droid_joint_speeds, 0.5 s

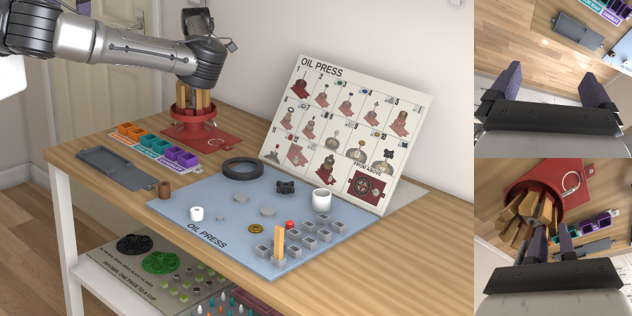R joints 65 37 -67 79 69 -93 75, 611 -265 173, 1 0 -100, -61 -79 -1, 21. L joints 98 14 -81 113 101 -97 94, 378 -30 387, 0 0 -100, -12 -99 0, 94. Torso joints 461. Base. Camera -989 -1202 837, 80 41 -44, 46 -89 1

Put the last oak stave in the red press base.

[0.03, 0.09, 0.04, 0.13, 0.05, -0.09, 0.01, 0.65, 0.00, 0.00, 0.00, 0.00, 0.00, 0.00, 0.00, 0.00, 0.000, 0.000, 0.000, 0.000]
